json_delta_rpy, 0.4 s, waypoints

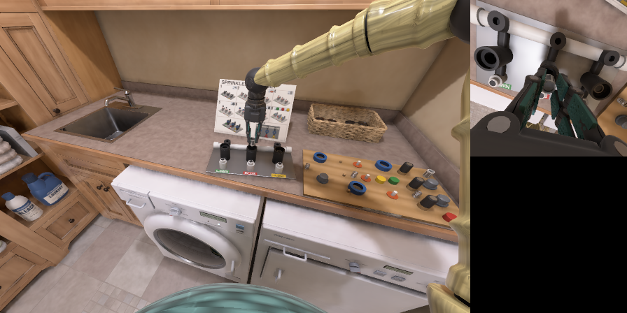R 767 -9 142, -1 0 -100, -2 -100 0, 20. Base. Camera 135 8 558, 76 7 -65, 10 -100 0

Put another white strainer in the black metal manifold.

{"arm": {"position": {"x": 0.0, "y": 0.6, "z": -10.2}, "grip": 0.00}}
